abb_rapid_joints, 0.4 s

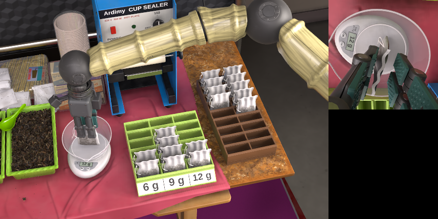R joints 110 20 60 69 116 77 16, 920 -103 107, 1 0 -100, 42 -91 0, 26. Torso joints 422. Base. Camera 235 640 1274, 34 -58 -74, -87 -48 -2
MoveAbsJ [110.2,20.4,59.6,69.0,116.1,76.9,15.8], vmax, fine, tool0;
g_MoveTo 26.0;
Set_torso [422.2];
Set_base [0.0,0.0,0.0];

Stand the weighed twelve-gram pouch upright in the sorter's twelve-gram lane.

MoveAbsJ [110.0,19.9,59.6,68.5,116.1,77.1,15.7], vmax, fine, tool0;
